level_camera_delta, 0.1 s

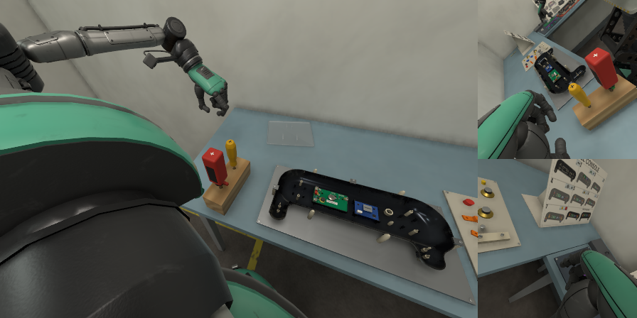R 645 397 -205, 0 100 0, 97 0 24, 72, tips 15 -12 123, 15 105 124, 6 44 74, -10 40 66, -21 39 60. L -97 299 459, 0 100 -1, -85 0 52, 16, tips 17 -25 107, 17 -68 108, 6 -43 74, -10 -41 66, -21 -39 59. Base. Head 47 44. Camera 521, -5 74 67, 100 7 0

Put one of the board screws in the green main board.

R500500499500500500501t500500500i500500501m501500500r500500500l500500500 L500499499500500500499t500500500i500500500m500500500r500500500l500500500 B482506568
